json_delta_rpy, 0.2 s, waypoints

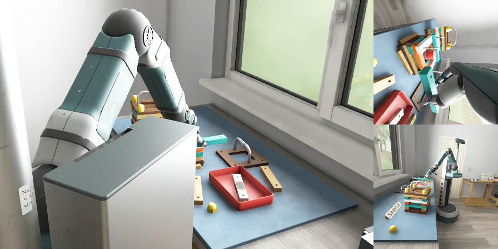R 103 -677 169, -45 -51 -73, 72 -70 5, 12, tips 15 27 124, 16 65 126, 6 45 64. Base. Camera -381 402 714, 41 -83 -38, -89 -46 3

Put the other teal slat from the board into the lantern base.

{"arm": {"position": {"x": 44.0, "y": -21.8, "z": 19.9}, "rotation": {"roll": -0.5, "pitch": 0.0, "yaw": 3.5}, "grip": 0.00, "thumb": {"thumb_x": 1.2, "thumb_y": 16.1, "thumb_z": -4.1}, "index": {"index_x": 1.5, "index_y": -15.5, "index_z": -4.5}, "middle": {"middle_x": 0.0, "middle_y": 0.0, "middle_z": -0.1}}}
